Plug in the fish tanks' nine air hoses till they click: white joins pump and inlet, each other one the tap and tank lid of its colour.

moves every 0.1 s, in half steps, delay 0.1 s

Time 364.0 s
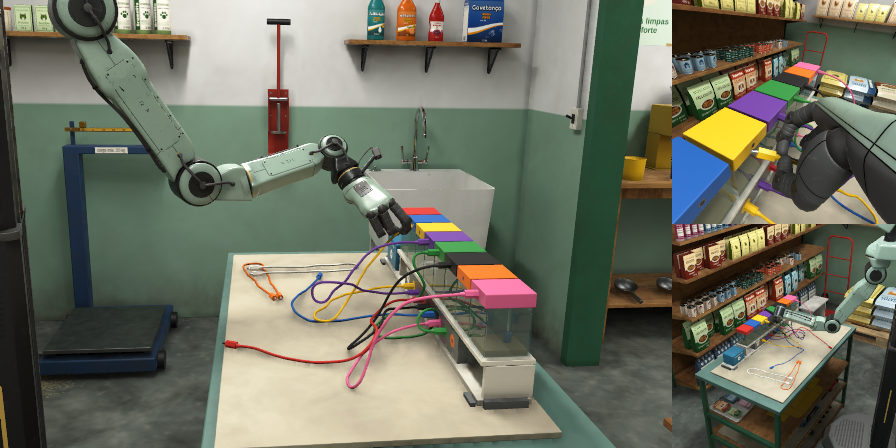C514 R539605629549587507526493404000t523549628i532565631m509554575r486552567e424571614

R500506497498522512500
R501506498498526512500t502514492i496487492
R501506498498524512500t502517490i496485490
R501502498499514507500t504520488i500481487
Rt507522486i505478485
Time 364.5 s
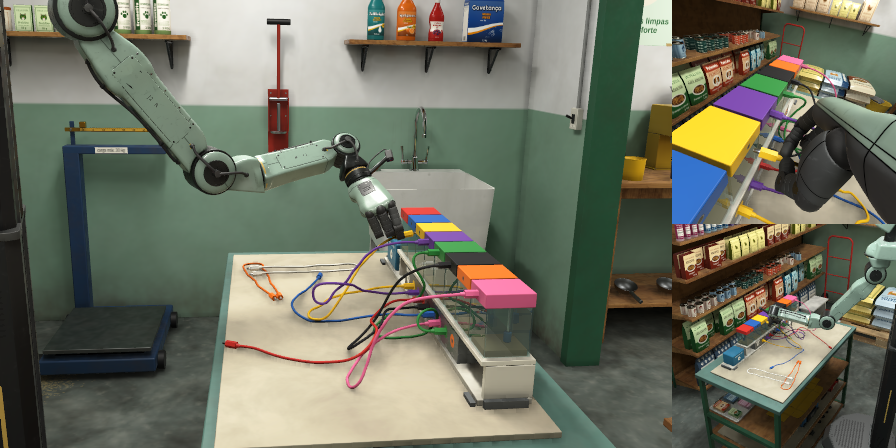C514 R539606628542591498509493401000t519549628i525565631m509554575r486552567e432564619

R497500498499500502500
R498498499t506518489i504482488m500501499r500500498
Rt505514492i503485491m500501498
Rt505513493i503487492m500500499r500500499
Rm500500501r500500501
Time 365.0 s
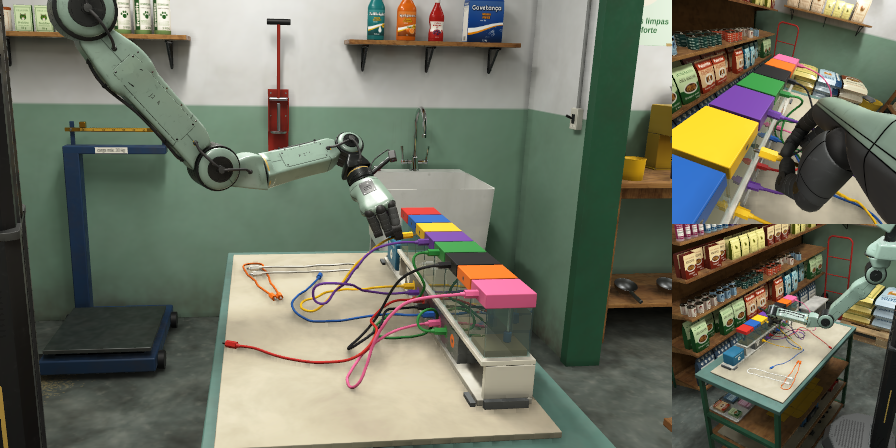C514 R539606628541591497508493401000t519549628i525565631m509555574r486552566e433563620

hold
Rm500500501
hold
hold
hold
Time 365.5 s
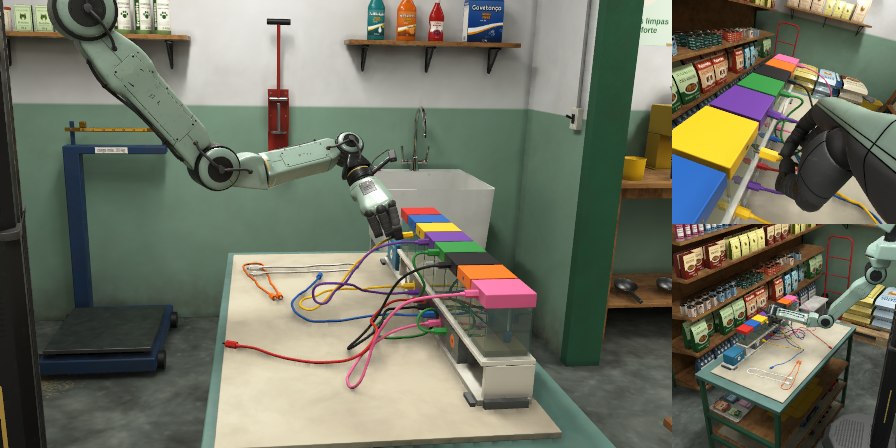C514 R539606628541591497508493401000t519549628i525565631m509555575r486552567e433563620

hold
hold
hold
hold
hold
